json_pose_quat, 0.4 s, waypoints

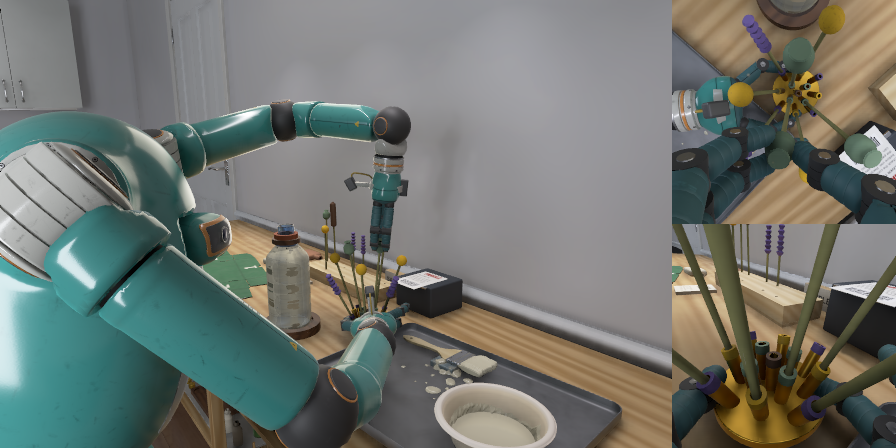R 477 217 34, 26 94 -21, 96 -23 13, 87, tips 0 -52 148, 12 76 146, -12 28 147. L 488 184 210, -7 10 -99, 39 92 7, 10, tips 0 13 144, 12 -14 146, -12 -13 146. Base. Camera 211 -711 447, 20 96 -21, 98 -21 -3
{"right": {"position": [0.477, 0.217, 0.034], "rotation": [0.346, -0.584, -0.515, -0.524], "gripper": 0.087, "thumb": [0.000, -0.052, 0.148], "index": [0.012, 0.076, 0.146], "middle": [-0.012, 0.028, 0.147]}, "left": {"position": [0.488, 0.184, 0.210], "rotation": [0.044, -0.197, -0.979, -0.043], "gripper": 0.010, "thumb": [0.000, 0.013, 0.144], "index": [0.012, -0.014, 0.146], "middle": [-0.012, -0.013, 0.146]}, "base": [0.000, 0.000, 0.000]}

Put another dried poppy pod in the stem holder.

{"right": {"position": [0.478, 0.216, 0.033], "rotation": [0.344, -0.585, -0.515, -0.523], "gripper": 0.071, "thumb": [0.000, -0.046, 0.149], "middle": [-0.012, 0.016, 0.143]}, "left": {"position": [0.488, 0.187, 0.197], "rotation": [0.046, -0.196, -0.978, -0.044], "gripper": 0.000, "thumb": [0.000, -0.010, 0.131], "index": [0.012, 0.008, 0.136], "middle": [-0.012, 0.007, 0.137]}}
